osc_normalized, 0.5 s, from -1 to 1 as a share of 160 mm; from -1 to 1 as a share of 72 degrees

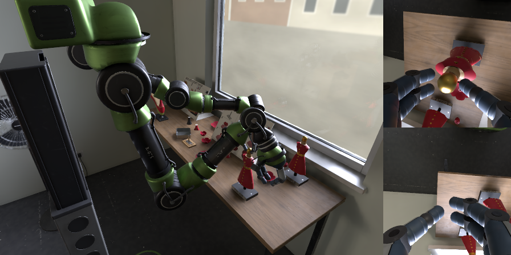R 477 -381 1188, 17 3 -98, -18 98 0, 7, tips 0 -13 145, 12 11 146, -12 11 147. L 669 -100 1079, 2 -30 -95, -4 95 -30, 32, tips 0 25 146, 12 -25 146, -12 -24 146. Base. Camera -54 -763 1737, 45 75 -49, 85 -52 -2

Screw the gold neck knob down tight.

[0.000, 0.000, 0.000, 0.000, 0.000, 0.000, 0.88, 0.000, 0.000, 0.000, 0.000, 0.000, 0.000, 0.000, 0.000, 0.000, -0.017, -0.017, 0.000, 0.003, -0.005, 0.821, 0.49, 0.000, 0.000, 0.000, 0.000, 0.000, 0.000, 0.000, 0.000, 0.000, 0.000, 0.000, 0.000]
